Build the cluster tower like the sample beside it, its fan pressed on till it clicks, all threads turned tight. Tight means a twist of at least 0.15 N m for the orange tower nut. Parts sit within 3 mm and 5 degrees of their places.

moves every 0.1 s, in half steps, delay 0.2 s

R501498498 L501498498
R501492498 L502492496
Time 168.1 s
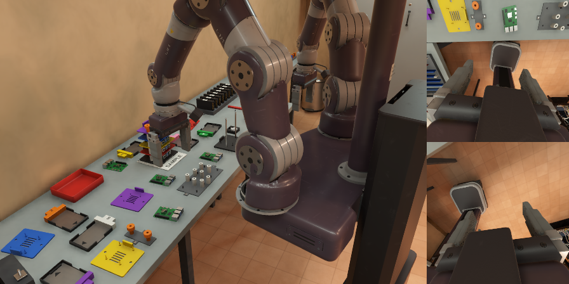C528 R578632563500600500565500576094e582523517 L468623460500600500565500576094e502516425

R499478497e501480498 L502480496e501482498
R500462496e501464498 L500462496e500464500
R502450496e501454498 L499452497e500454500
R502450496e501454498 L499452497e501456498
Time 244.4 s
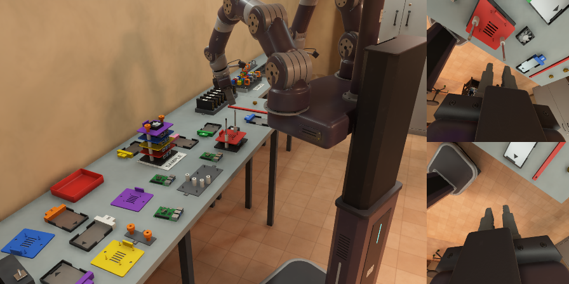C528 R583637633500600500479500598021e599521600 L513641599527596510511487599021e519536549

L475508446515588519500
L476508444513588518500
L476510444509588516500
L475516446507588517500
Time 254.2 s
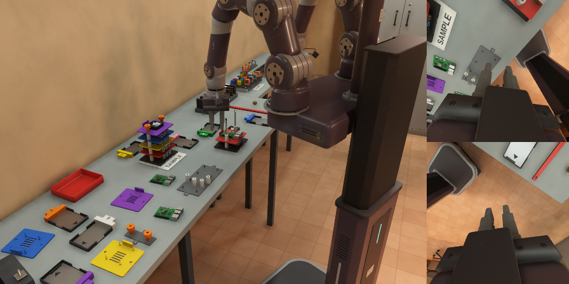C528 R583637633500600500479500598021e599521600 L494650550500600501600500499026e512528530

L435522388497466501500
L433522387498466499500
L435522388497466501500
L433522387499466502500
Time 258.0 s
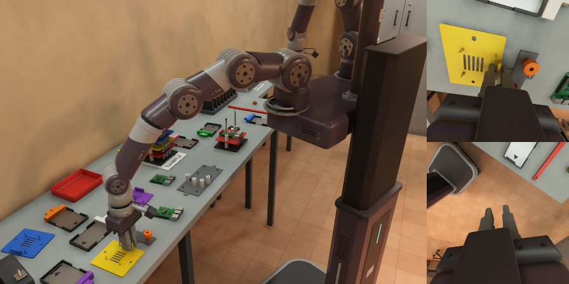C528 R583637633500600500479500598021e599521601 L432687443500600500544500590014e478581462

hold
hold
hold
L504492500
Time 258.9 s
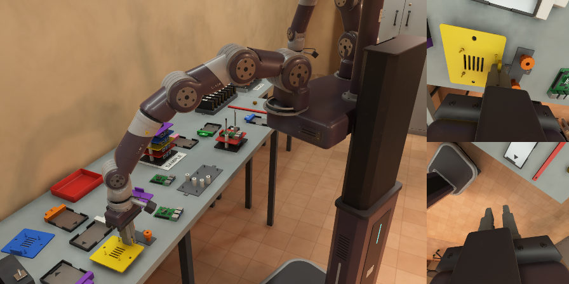C528 R582637632500600500479500598021e599521601 L432679444499600500543501590004e478569463

L553456612501468498500
L559472620501464498500
L559474620501464498500
L559472622503466499500
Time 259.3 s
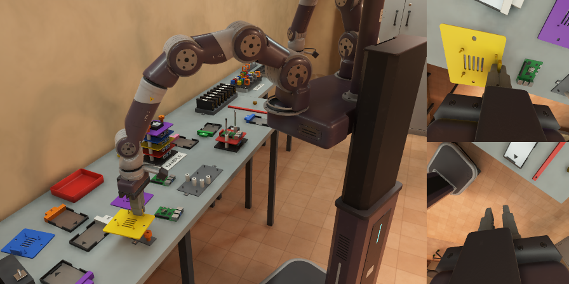C528 R583637633500600500479500598021e599521600 L441667464499600499524501597004e480552476

L559472620503466499500
L559472620503464499500
L558474621501464498500
L556474621500466500500
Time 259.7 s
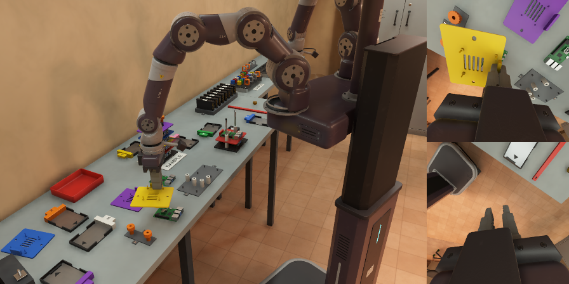C528 R583637632500600500479500598021e599521600 L452662489500600499499501600004e485542492

L557474619502466501500
L558474621503464499500
L559474620503466499500
L558474621503466499500
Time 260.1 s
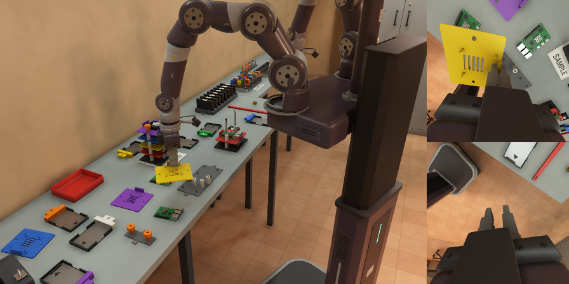C528 R583637633500600500479500598021e599521600 L463657514499600499475501597004e492536509

L558474621503464499500
L556474621501464498500
L554474620501466498500
L554474620502466501500
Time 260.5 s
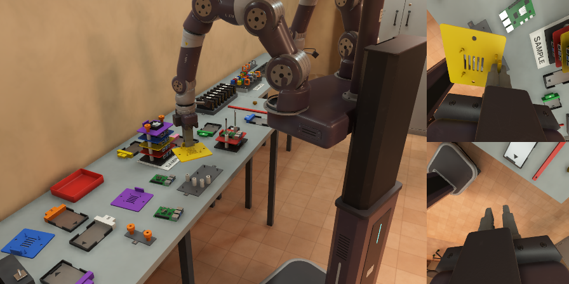C528 R583637633500600500479500598021e599521600 L474652539499600499451500587004e501532525

L556476621502466501500
L555474622503464499500
L556474621503464499500
L555474622503464499500
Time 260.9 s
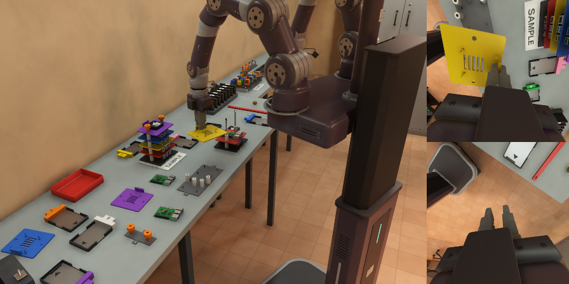C528 R583637633500600500479500598021e599521600 L485647564499600499431500573004e511532538

L554478620503466499500
L551488609503470499500
L543502593502474501500
L527522560502482501500
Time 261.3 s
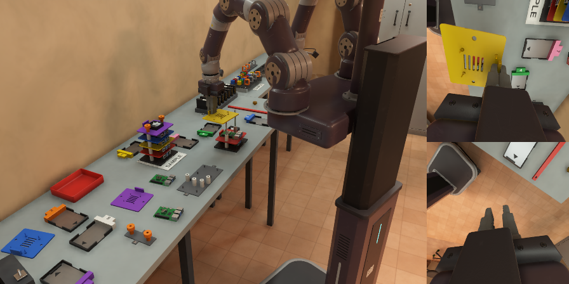C528 R583637633500600500479500598021e599520600 L495643589500600499416500554004e519536549

L513536527
L503528504
L499510497
hold
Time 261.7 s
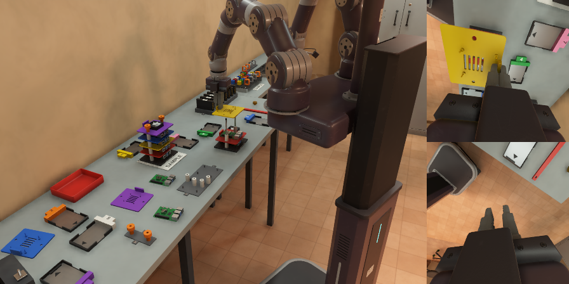C528 R583638633500600500479500598021e599520600 L500648600499600500410500545004e521543554

hold
hold
hold
hold
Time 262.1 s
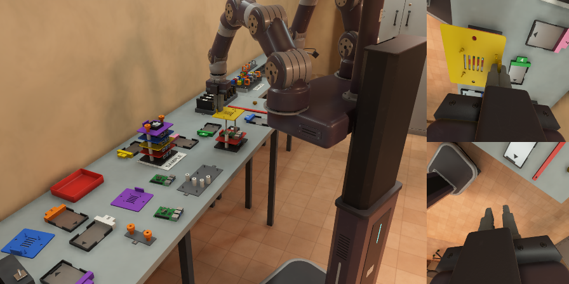C528 R583637633500600500479500598021e599520600 L500649600499600500411499545004e521543554

L499498497
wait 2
L508502511
L516504522
L513502518
L506500506503500499500
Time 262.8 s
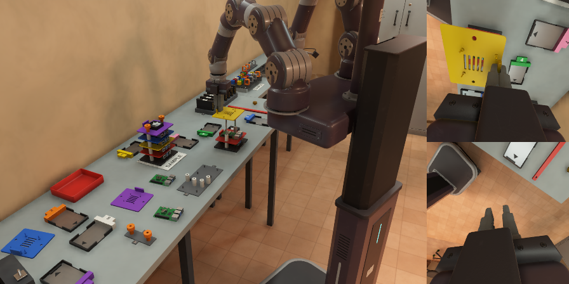C528 R583637633500600500479500598021e599520600 L501649602499600500410500545004e522545556

hold
hold
hold
hold
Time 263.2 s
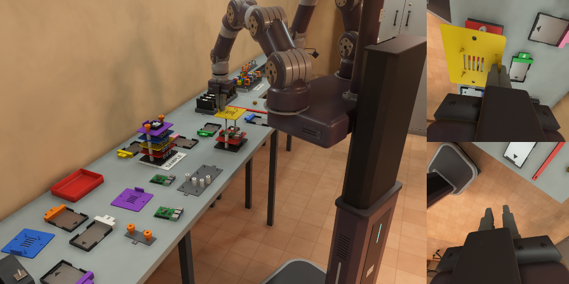C528 R583637633500600500479500598021e599520600 L502650604500600501411499545004e522545556

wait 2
L502500496
L500506496
L500510496
L499510497
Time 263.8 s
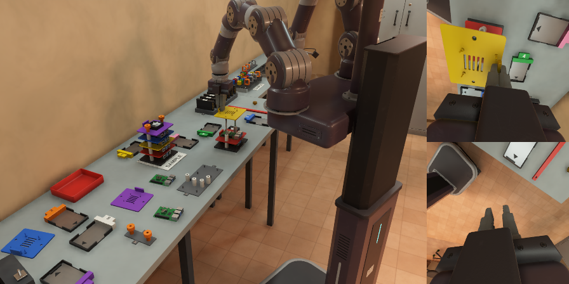C528 R583637633500600500479500598021e599520600 L502650604500600501411499545004e522546556

L501510498
L501510498
L501508498
L499494497
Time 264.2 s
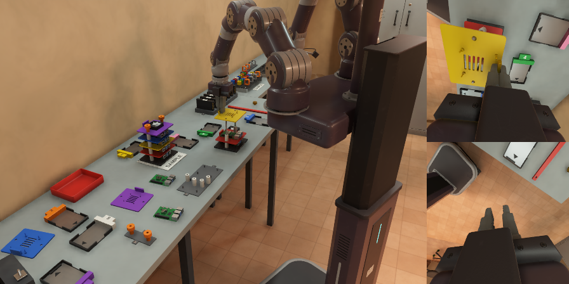C528 R583637633500600500479500598021e599520600 L502652604500600501411500545004e522547557

hold
hold
hold
hold
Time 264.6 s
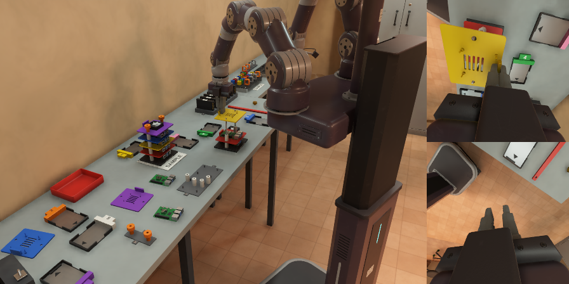C528 R583637633500600500479500598021e599520600 L502652604500600501411499545004e522547556

hold
L501498498
L504498497
L502498496
L499498497
hold
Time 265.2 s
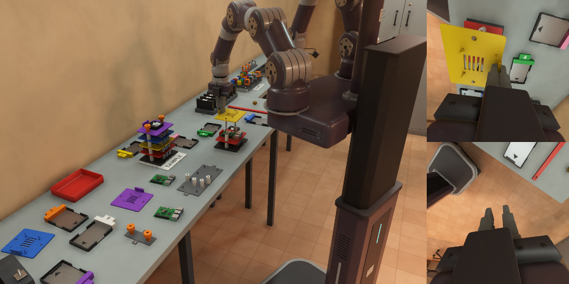C528 R583637633500600500479500598021e599520600 L502652604500600501411499545004e522547557

L500500496
L502498496500502500500
L500498500
hold
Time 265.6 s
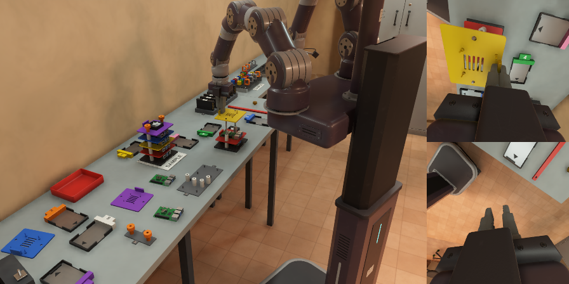C528 R583637633500600500479500598021e599520600 L502653603500600501411499545004e522547557

L497500496
L498500495
L499504497500500500500
L501506498
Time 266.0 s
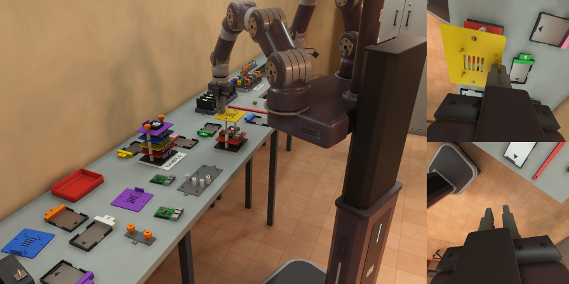C528 R583637633500600500479500598021e599521600 L502652604500600500411500545004e522547557

hold
hold
hold
L499500497506498501500
L499502497
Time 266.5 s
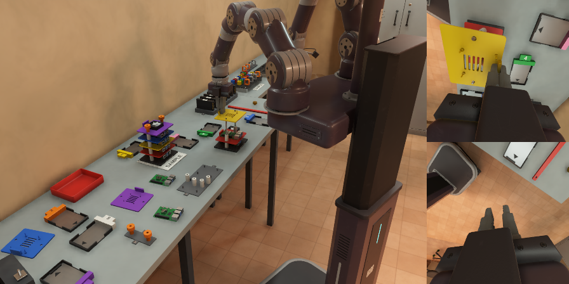C528 R583637633500600500479500598021e599521600 L502653604500600499411500545004e522548557

L500508496
L499508497
hold
hold
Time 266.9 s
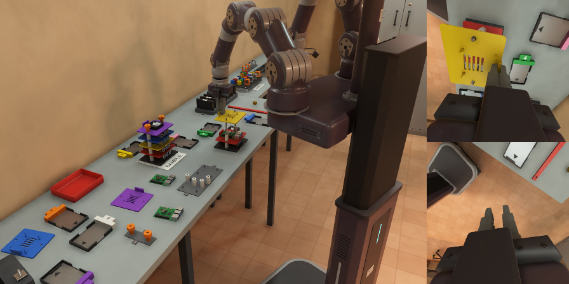C528 R583638633500600500479500598021e599521600 L502654603500600502410499545004e522548557

hold
L501514498
L501534498
L500554496
L500562496499500502500
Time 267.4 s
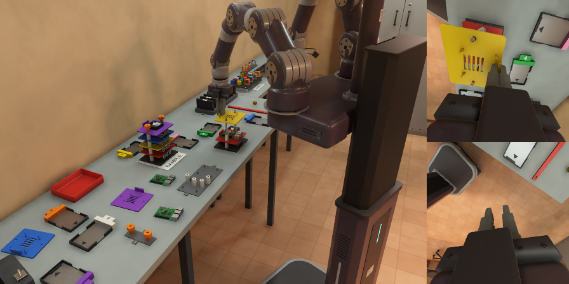C528 R583637633500600500479500598021e599520600 L502656604500600502410499545004e521551558

L500554496
L501534498
L502514496
hold
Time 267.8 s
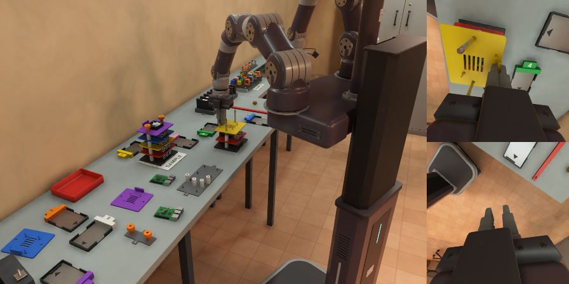C528 R583638633500600500479500598021e599520600 L502668603499600501410499544004e521559560

L499498497
L499498497
L499498497500502500516
hold
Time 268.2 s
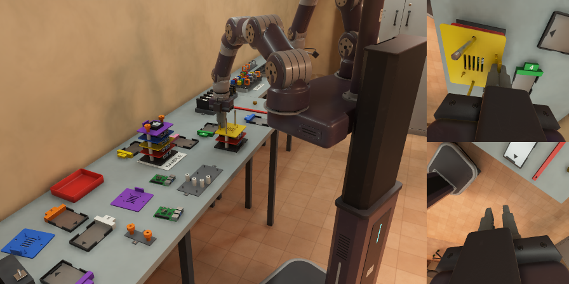C528 R583637633500600500479500598021e599520600 L502669603499600501410498545004e521560560

hold
hold
L501494498
L501466498
L501432498
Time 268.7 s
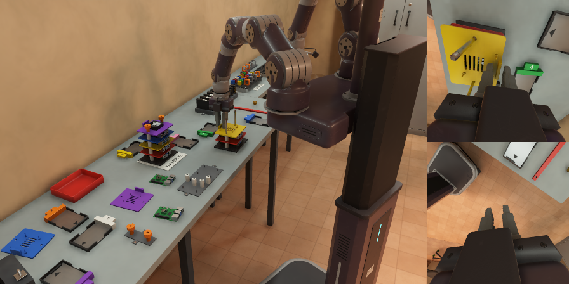C528 R583637633500600500479500598021e599520600 L502669603499600501411498545020e521560560

L499398497
L496384491501500498500
L482406461503502495500
L469448427506506494500
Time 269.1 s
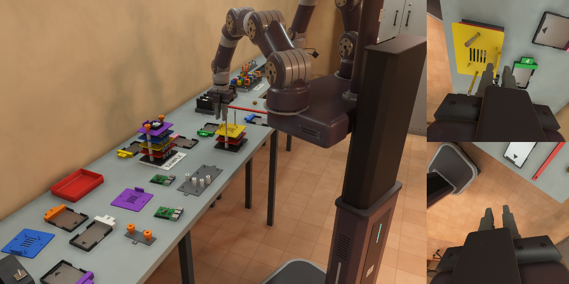C528 R583638633500600500479500598021e599520600 L502654604498600502411498545020e522545556

L456494400507508490500
L451524388508510489500
L448538381509510491500
L449538384509510491500
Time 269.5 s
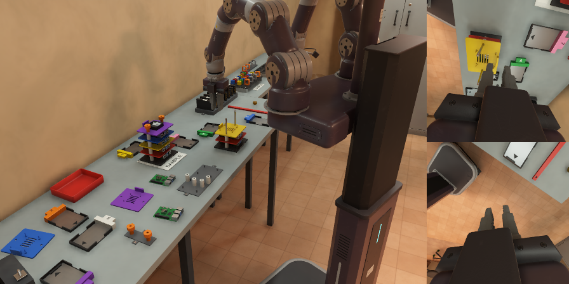C528 R583637633500600500479500598021e599521600 L496646588504600507413500549020e515536544

L450538385509510491500
L452540386511510492500
L450540385511510492500
L452540386511510492500
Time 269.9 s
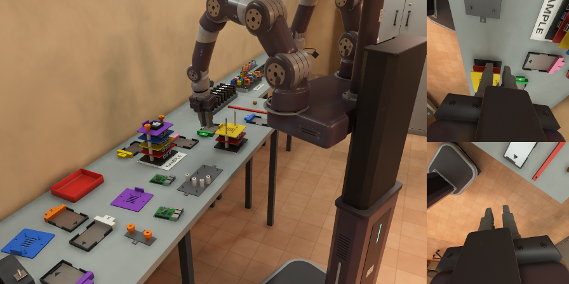C528 R583637633500600500479500598021e599521600 L485654565511598514417502556020e502538531

L451540388511510492500
L451540388511510492500
L454542399510508494500
L464546415507506495500
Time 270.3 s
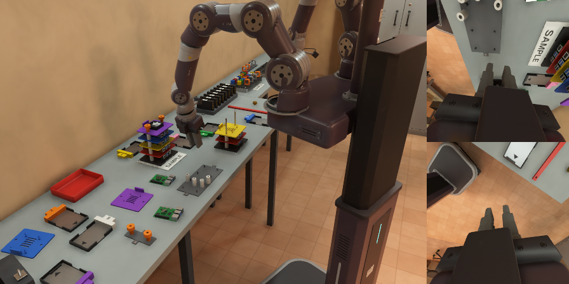C528 R583637633500600500479500598021e599521600 L475663541518596522421501561020e491547514

L479548446504506497500
L491546475
L499528493
hold
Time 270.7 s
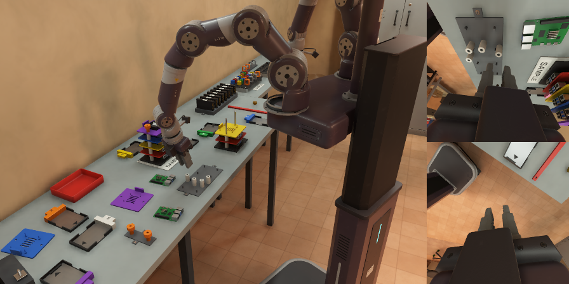C528 R582637632500600500479500598021e599521600 L468673526523594526424500565020e484557504

L502498501
hold
hold
hold
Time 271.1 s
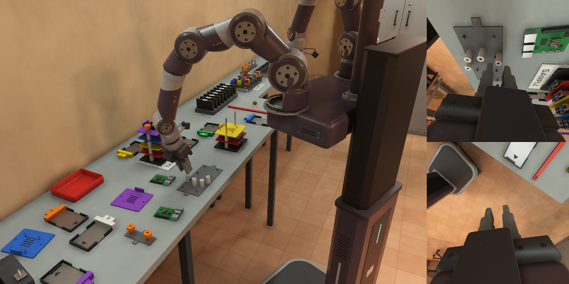C528 R583637633500600500479500598021e599521600 L468675526522594526424500565020e484558505

L500520500
L498540499
L500544500
L500532500502498501500
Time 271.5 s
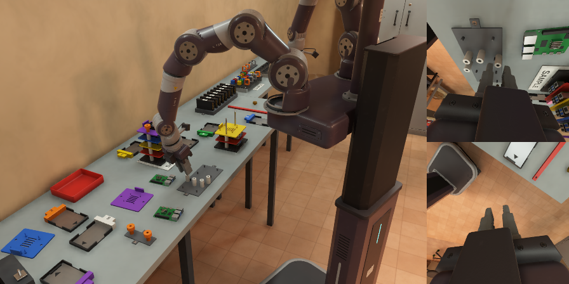C528 R583637633500600500479500598021e599521600 L468679526522594526424501565020e483562505

L501516498
hold
hold
hold
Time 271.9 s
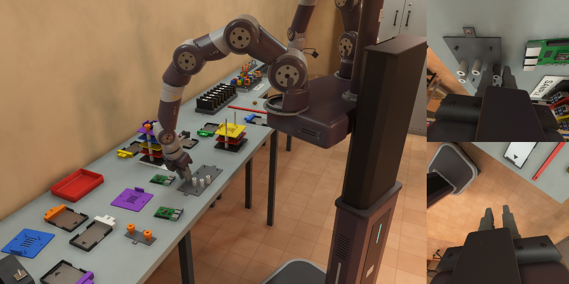C528 R583637633500600500479500598021e599521600 L467684526522594526423500564020e482566505

hold
hold
L502498501
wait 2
L503498499
hold
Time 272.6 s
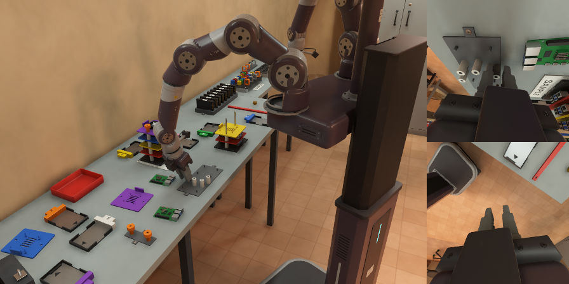C528 R583637633500600500479500598021e599521600 L468684526522594526423500564020e482566505

hold
L503498499500500500479
hold
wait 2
L501482498
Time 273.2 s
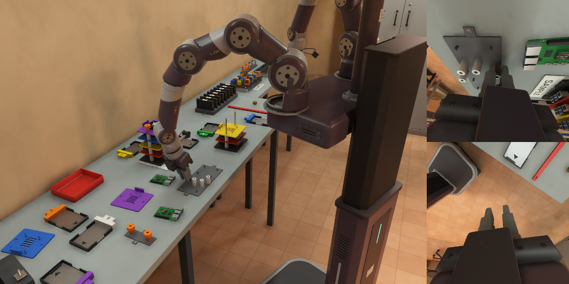C528 R583637633500600500479500598021e599521600 L468684526522594526423500564013e482566505

L501450498
L511422513500504500500
L528406537500512500500
L542410566500518500500
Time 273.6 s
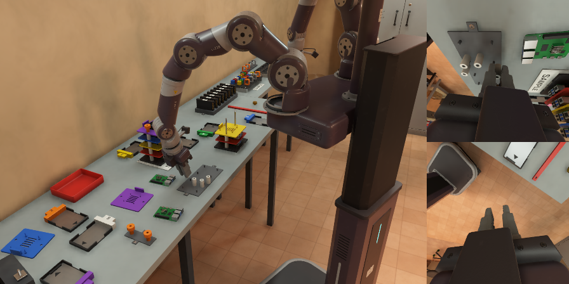C528 R582637633500600500479500598021e599521600 L468675527522594526424499565013e484558505

L555426588498524499500
L563440599498528499500
L566444601501528498500
L565444603501528498500
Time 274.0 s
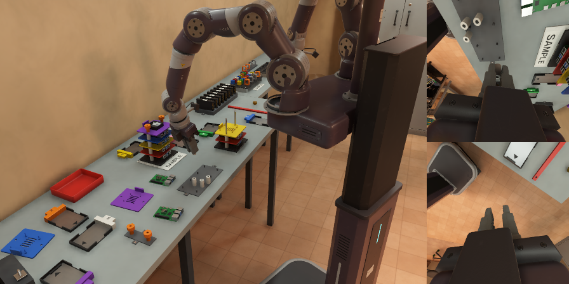C528 R583637633500600500479500598021e599521600 L478659544525595521435500576013e493544517

L567444604501528498500
L567446604503528499500
L567446604504528497500
L563452599502526496500
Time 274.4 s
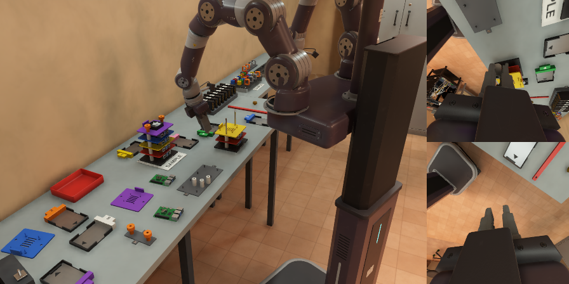C528 R583637633500600500479500598021e599521600 L491648565528595516451500587013e504537530

L557464592502524496500
L544492566502520496500
L524522536
L510532512
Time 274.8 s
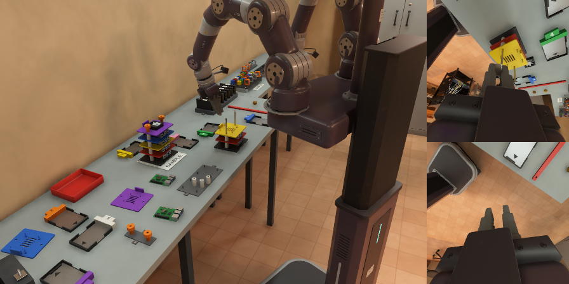C528 R583637633500600500479500598021e599521600 L502642584532594510467501594013e512536540

L502520501
hold
hold
hold
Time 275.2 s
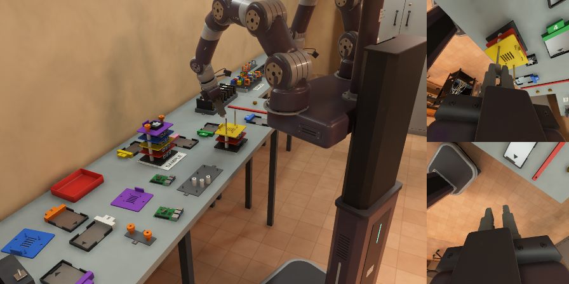C528 R583637633500600500479500598021e599520600 L503646586533594511468500595013e511540543

L513502500
L523506503501502503500
L519504503
hold
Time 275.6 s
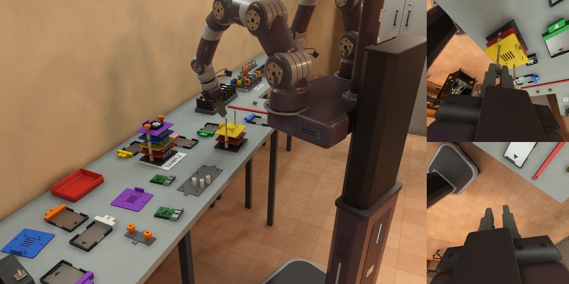C528 R583637633500600500479500598021e599521600 L505647586532594511469500595013e512540543

hold
hold
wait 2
L502498496
hold
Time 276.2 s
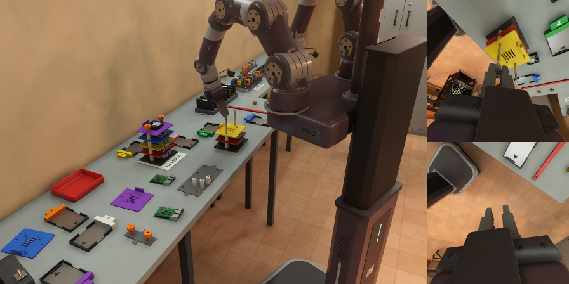C528 R583637633500600500479500598021e599521600 L506647587532594511469499595013e513540543

hold
hold
L499502497
L499506497
L499510497
